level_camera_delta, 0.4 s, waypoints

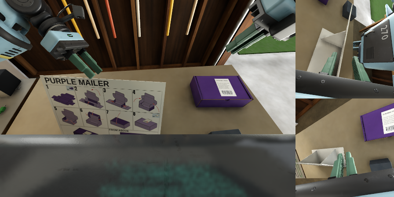R 240 186 297, -35 90 25, 93 36 0, 9. L -168 251 271, 61 68 -41, -6 -47 -88, 40. Base. Head 0 56. Camera 1399, 0 83 56, 100 0 0

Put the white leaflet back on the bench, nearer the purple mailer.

R501500500500500500501 L467450523500500500500 B500500500 E500500
